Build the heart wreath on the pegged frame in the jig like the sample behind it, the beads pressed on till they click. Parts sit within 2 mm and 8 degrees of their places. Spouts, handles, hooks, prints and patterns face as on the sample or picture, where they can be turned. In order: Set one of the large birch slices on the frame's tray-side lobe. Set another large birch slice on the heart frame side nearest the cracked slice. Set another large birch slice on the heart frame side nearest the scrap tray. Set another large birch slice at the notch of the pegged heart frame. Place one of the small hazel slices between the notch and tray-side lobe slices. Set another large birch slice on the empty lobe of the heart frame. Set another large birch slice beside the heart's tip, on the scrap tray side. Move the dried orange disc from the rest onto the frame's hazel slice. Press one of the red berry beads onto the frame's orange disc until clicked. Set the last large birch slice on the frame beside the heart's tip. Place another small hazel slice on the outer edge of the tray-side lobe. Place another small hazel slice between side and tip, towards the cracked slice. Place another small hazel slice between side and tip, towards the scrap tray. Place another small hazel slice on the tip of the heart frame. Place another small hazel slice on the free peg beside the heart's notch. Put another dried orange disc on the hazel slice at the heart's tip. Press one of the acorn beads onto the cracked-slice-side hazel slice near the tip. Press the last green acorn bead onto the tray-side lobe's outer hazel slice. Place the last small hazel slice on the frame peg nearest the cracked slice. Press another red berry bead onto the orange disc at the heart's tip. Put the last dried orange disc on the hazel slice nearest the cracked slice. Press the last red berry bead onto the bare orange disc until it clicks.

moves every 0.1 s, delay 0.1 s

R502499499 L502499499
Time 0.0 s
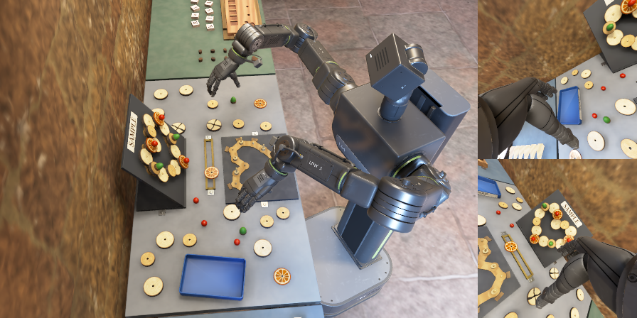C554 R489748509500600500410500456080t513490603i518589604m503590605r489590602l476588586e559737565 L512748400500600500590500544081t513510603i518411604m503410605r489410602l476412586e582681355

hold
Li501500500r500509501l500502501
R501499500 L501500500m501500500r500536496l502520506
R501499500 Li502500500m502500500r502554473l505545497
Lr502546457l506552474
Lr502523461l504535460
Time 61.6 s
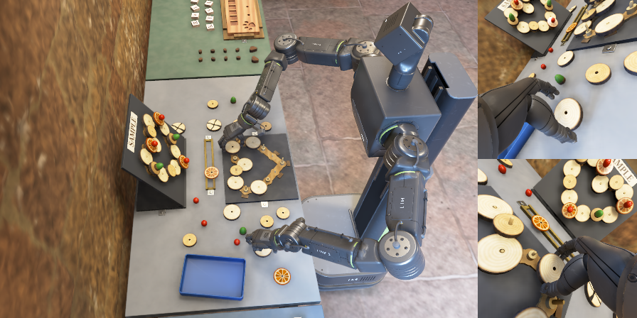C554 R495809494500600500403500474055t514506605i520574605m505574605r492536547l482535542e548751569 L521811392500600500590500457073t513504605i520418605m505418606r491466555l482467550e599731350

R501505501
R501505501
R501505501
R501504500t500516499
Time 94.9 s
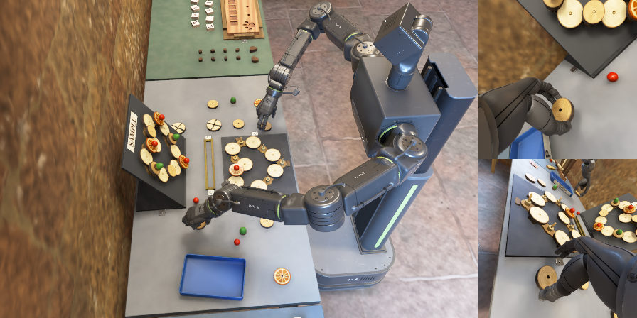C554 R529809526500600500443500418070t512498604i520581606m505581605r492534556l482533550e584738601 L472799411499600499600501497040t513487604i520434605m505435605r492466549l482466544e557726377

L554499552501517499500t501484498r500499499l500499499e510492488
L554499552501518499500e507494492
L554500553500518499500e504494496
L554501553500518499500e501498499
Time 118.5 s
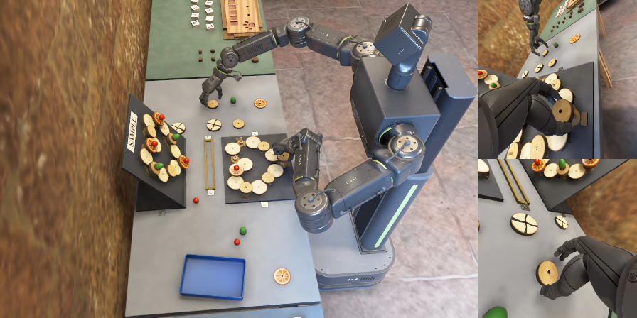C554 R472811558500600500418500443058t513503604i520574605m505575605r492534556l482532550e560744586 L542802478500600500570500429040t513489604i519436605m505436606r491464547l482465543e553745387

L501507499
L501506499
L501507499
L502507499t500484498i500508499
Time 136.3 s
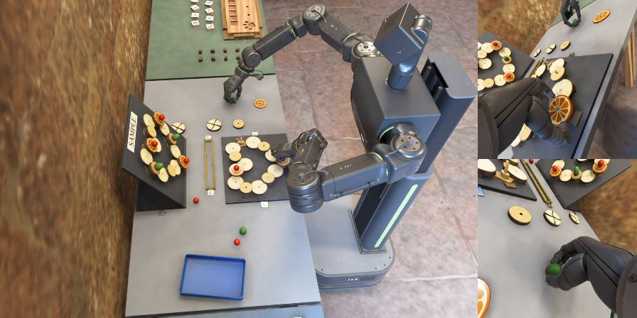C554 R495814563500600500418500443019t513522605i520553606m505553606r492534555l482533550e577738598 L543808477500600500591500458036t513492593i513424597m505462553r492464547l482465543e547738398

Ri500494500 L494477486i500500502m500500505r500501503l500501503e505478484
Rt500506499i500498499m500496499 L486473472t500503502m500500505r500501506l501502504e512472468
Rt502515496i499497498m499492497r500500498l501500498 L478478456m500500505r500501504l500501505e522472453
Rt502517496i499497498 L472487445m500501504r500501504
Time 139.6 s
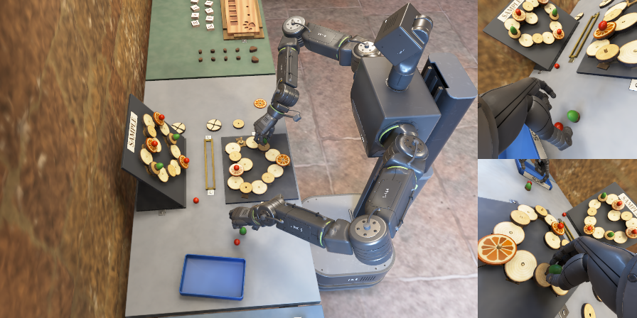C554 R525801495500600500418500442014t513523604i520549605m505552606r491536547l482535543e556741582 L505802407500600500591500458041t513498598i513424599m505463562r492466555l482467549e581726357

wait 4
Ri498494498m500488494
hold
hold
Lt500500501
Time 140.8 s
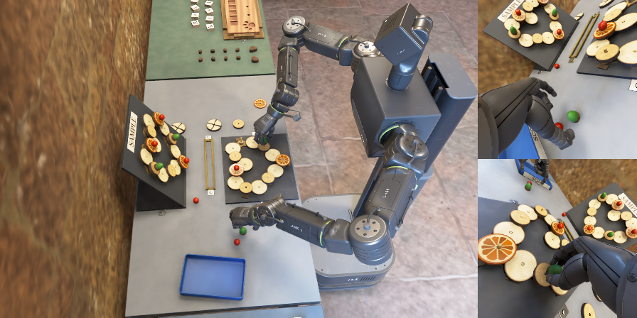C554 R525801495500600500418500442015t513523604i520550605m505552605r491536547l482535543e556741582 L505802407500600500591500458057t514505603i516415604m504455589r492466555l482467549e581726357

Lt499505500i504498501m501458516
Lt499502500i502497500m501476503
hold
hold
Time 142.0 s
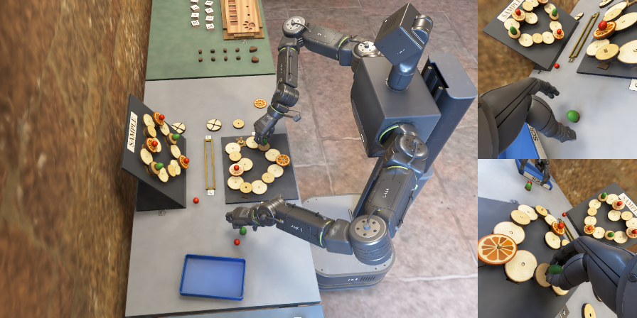C554 R525802494500600500418500442015t513523604i520550605m505552605r491536547l482535543e556742582 L505803407500600500591500458063t513497605i519423605m505420605r492466555l482467549e580727357

R501504500 L501506501i500511500m500512500
R501505500 L501505501t500492500i500506500m500512500
R501505500 Li500505500m500505500
R501505500 L501501500i500503500m500504500
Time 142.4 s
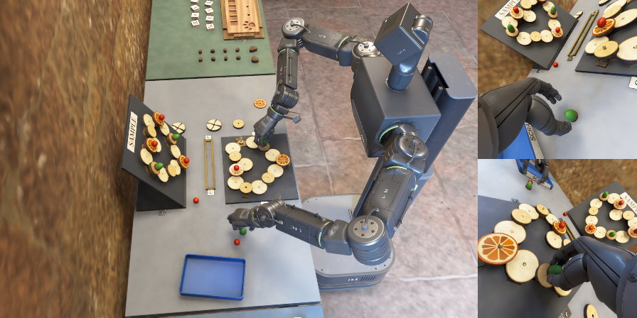C554 R525803494500600500418500442015t512523604i520550605m505552606r491536547l482535543e555743581 L505805407500600500591500458039t512487605i519434605m505435605r492466555l482467549e580728358

Rt501518494 Lt500496500i500504500
Lt500499500i500502500
Lt500495499i500503499m500503499
Lt500501500i501500500m500501500
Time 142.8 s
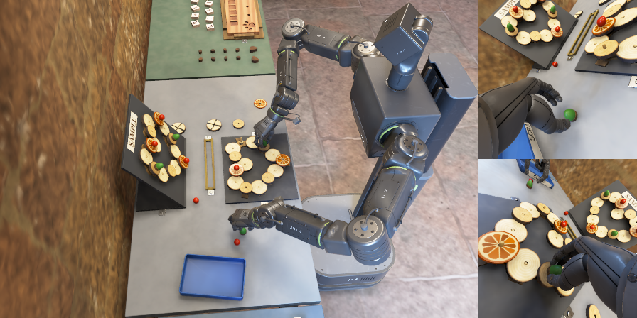C554 R525804494500600500418500442015t512523604i520550605m505552606r491536547l482535543e556743581 L505805407500600500591500458032t513483604i519438605m505437605r492466555l482467549e580728358

Lt500501500
hold
R501501501t503530488i498488496m499481490l500500501 Li500499500
R501503501t506540478i497482492m499476485
R501506501t506541477
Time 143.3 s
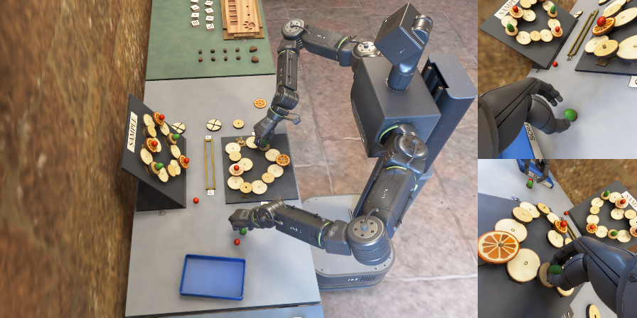C554 R525805494500600499418500442014t512524604i520548605m507552605r491536547l482535543e556743581 L505805407500600500591500458033t513483604i520438605m505438605r492466555l482467549e580728358

R501508501t506541476m497476485
R500509501
R500511501l500500499
R500513501
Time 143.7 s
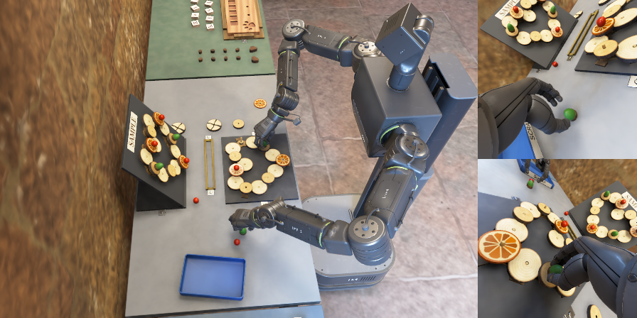C554 R525805494499600499418499442013t512524604i518548605m505552605r491536547l481535543e556744581 L505805407500600500591500458033t513484604i520437605m505438605r492466555l482467549e580728358

R500515502t507541476i498481490m499478488
R500500501
hold
hold
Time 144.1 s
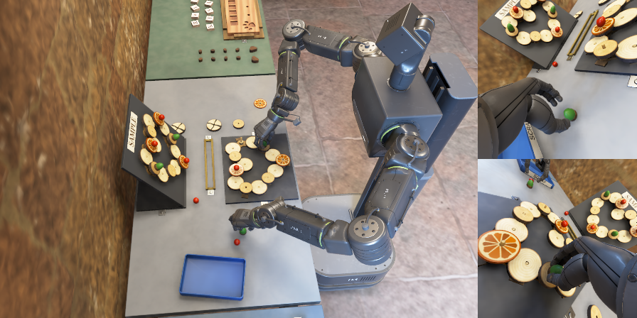C554 R525805494500600500418500442013t513524604i519547604m505551605r491536547l481535542e555744581 L505806407500600500591500458033t513484604i520437605m505438605r492466555l482467549e579728358

hold
hold
hold
R501501502 L500509500
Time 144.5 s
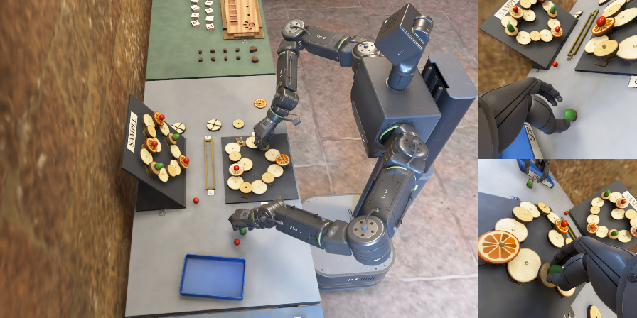C554 R525805494500600500418500442013t513524604i519547604m505551605r491536547l481535542e556744581 L505805407500600500591500458033t513484604i520437605m505438605r492466555l482467549e580728358

L500518501
L500524501
L500522501
L501514501
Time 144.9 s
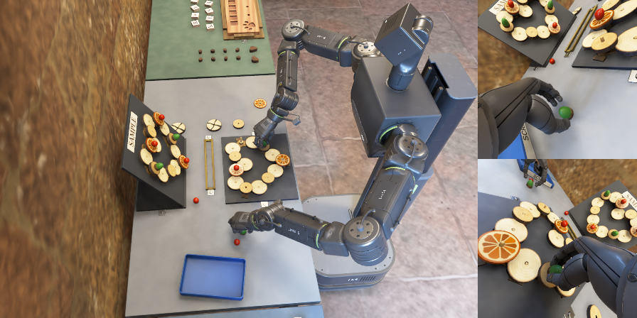C554 R525805494500600499418500442013t513524604i519547604m505551605r491536547l481535542e556744581 L504812407500600500591500458033t513484604i520437605m505438605r492466555l482467549e578731359

L501507501
hold
hold
hold
R501500501t504533485i498486494m499483492 L501500501t500497500i500503500m500502500
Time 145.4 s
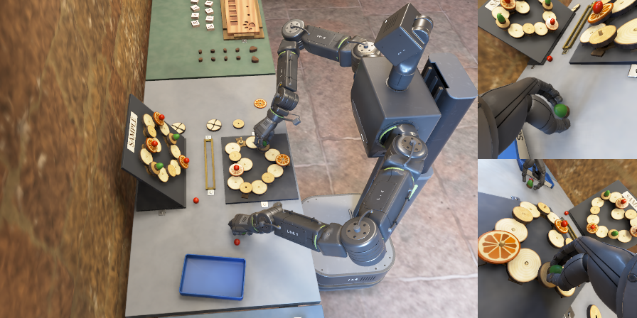C554 R525805494500600499418500442013t513524604i519548604m505551605r491536547l481535542e556744581 L505814407500600500591500458033t513484604i520437605m505438605r492466555l482467549e578732359

Rt501512497i499495498m500494498 Lt500495500i500505500m500505500
Rt500499500i500501500m500501500 Li500505500
R501500501t500499500i499501500 Lt500496500i500505500m500505500
Rt500499500i499501500m500502500 Lt500496500i500505500m500505500
Rt500499500i500502500m500502500 Lt500496500i500505500m500505500
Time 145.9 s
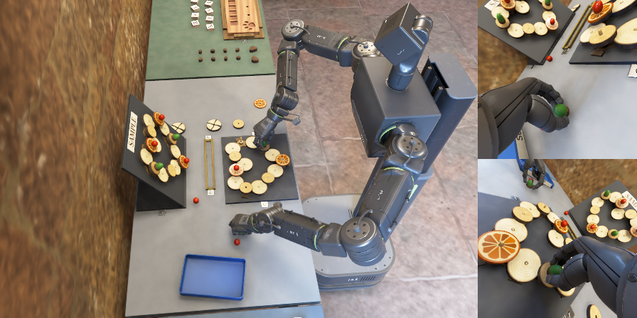C554 R525805494500600500418500442018t513521604i519550605m505553605r491536547l481535542e556744581 L505814407500600500591500458022t513478604i520443605m505443605r492466555l482467549e578732359

Rt500495500i500506500m500505500r500499501l500500501 Lt500496500i500505500m500505500
R501498501t500491500i500514500m500512500r500500503l501498502 Lt500499500i500501500m501500500
R501488501t500487500i500520500m500515500r500498505l500499503 L501500500t500492498i499503499m500503499r500500499
R500477502t500486500i500519501m500517500r500499503l501499505 L501499500t501485495i499506498m500505497r500500497l501499498
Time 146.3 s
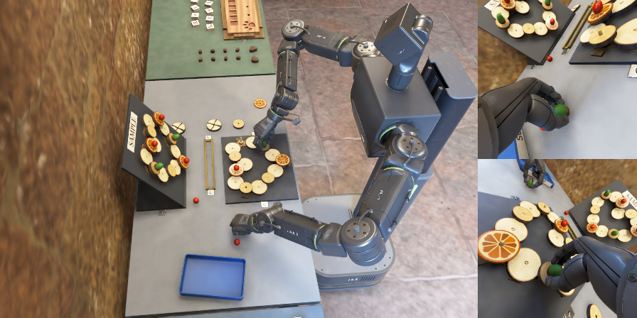C554 R525805494500600500418500442032t513516604i519559605m505561605r491536549l481534544e556744581 L505814407500600500591500458019t513478605i520446606m505446606r492466555l482467549e578732359

R494474510501500500500m500511500r501498504l501499504 L501494500t502482494i498508497m499508496
R487477521 L501486501
R476485537r500499503l501499502 L501470507t502483495i498510497m500510497r500500498l500500498
R468492550e526483525 L502458516i499510497r500500498e502481498
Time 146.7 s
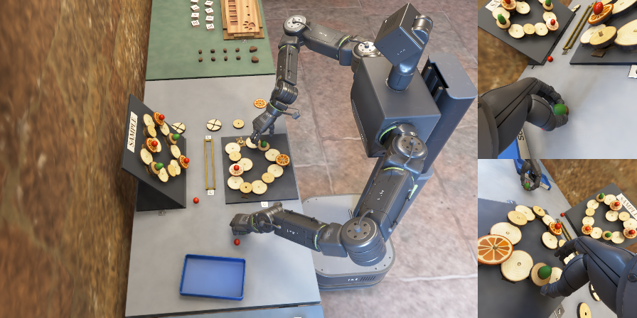C554 R522798498500600501418501442058t513504604i519575606m505575605r492533553l482533548e559739585 L504812407500600500591500458016t513475604i519446605m504446605r492466553l483467548e578730358

R462496559i501500500 L504458534m500509497r500500498l500500498e493482505
R461500561r500501501l500500501 L505468551i499509497r500500498l500500498e481487513
R461509559500501501500 L506482565e470495521
R464520555l500501501 L506492571r500500498l500499498e463501528
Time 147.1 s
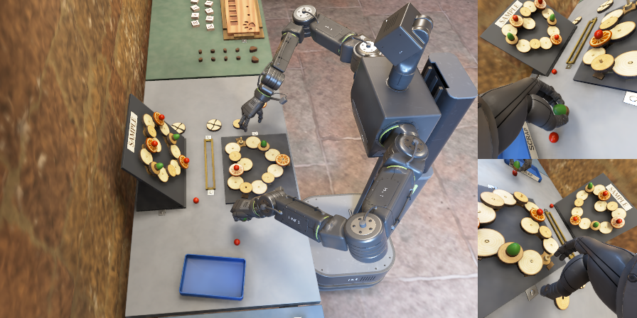C554 R510796516501600500418501442059t513503604i520575606m505575605r492534555l482532550e568734593 L505799418500600500591500458016t513476604i520447605m505447605r492466550l482467545e574726361

R473530542 L506499570
R483535527 L506503565
R492530513 L505506550r500499499l500499499
R498522505 L504508533
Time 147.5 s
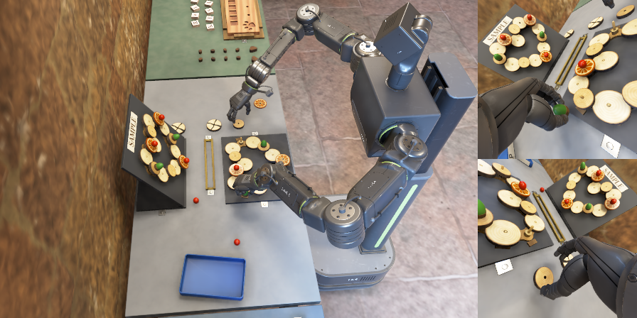C554 R501806530500600500418500443059t513503604i520575606m505575605r492534555l482533550e569737593 L507799441500600499591500458016t513476604i520447605m505447605r492466549l482466544e563728371

R501512501 L503507516
hold
R501501499 Lt501482494r499499499
hold
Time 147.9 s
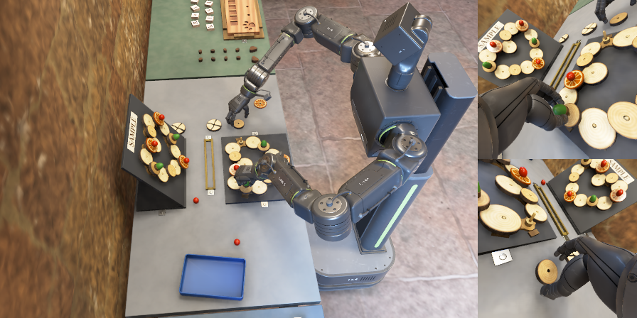C554 R501811531500600500418500443059t513503604i520575606m505575605r492534555l482533550e569738593 L507801447500600500591500458016t513476604i520447605m505447605r492466548l482465543e560730374

hold
hold
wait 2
R502499499 L501499498
hold
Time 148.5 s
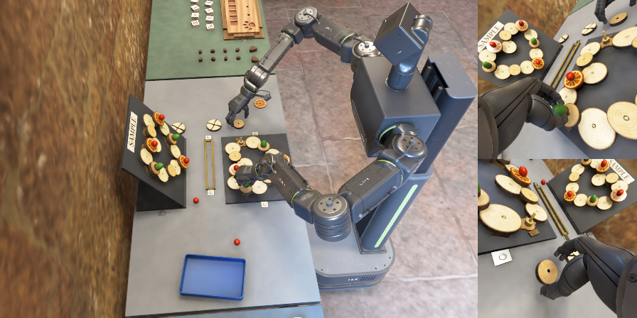C554 R500811531500600500418500443059t513503604i520575606m505575605r492534555l482533550e569738593 L507801447500600500591500458016t513476604i520447605m505447605r491465547l482465543e560730374

R501499499
R501499499
L501500500
hold
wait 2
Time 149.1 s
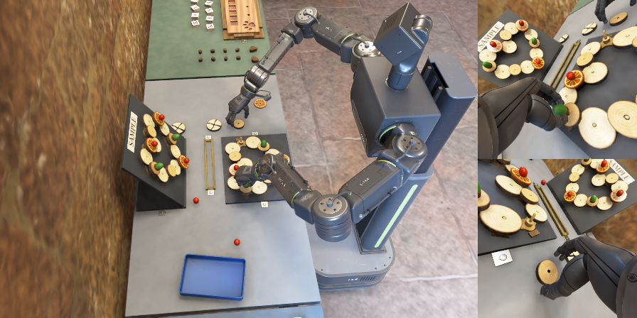C554 R501811530500600501418500443059t513503604i520575606m505575605r492534555l482533550e568738593 L507801447500600500591500458016t513476604i520447605m505447605r491465547l482465543e560730374

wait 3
L502501500
L502502501
L502504501
L501504500
L501505500
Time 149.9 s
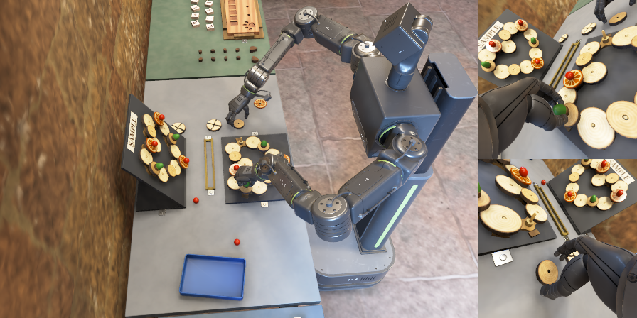C554 R501811530500600501418500443059t513503604i520575606m505575605r492534555l482533550e568738593 L508802447500600500591500458016t513476604i520447605m505447605r491465547l482465543e560731374

L501504499
L501504500
L501504499
hold
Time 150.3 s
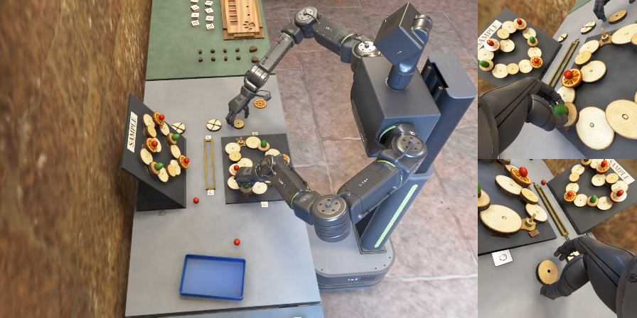C554 R501811530500600501418500443059t513503604i520575606m505575605r492534555l482533550e568738593 L508804447500600500591500458016t512476604i520447605m505446605r491465547l482465543e560732374

hold
hold
hold
L502501500t504472488i498514495m500515493r500499500
L502503500t506461477i497520491m499521488
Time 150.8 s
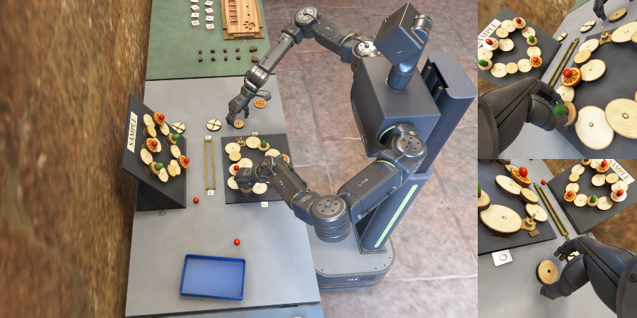C554 R501811530500600500418500443059t513503604i520575606m505575605r492534555l482533550e569738593 L507804447500600500591500458016t512476604i520447605m505446605r491465547l482465543e560732374

L502505500t506460477i497521491
L501507500t506460476i495521491m498523487
L501508500t508461477
L501510499
